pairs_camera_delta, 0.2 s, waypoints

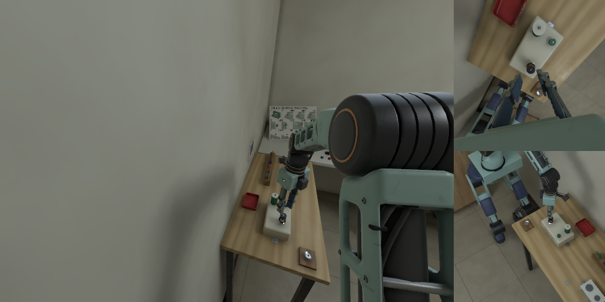R 235 219 674, 0 86 50, 87 -25 43, 40. Camera 703, 0 -86 -52

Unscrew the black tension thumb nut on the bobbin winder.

position x=+1 y=+5 z=+5 rotation rx=+0.5 ry=+6.7 rz=+3.4
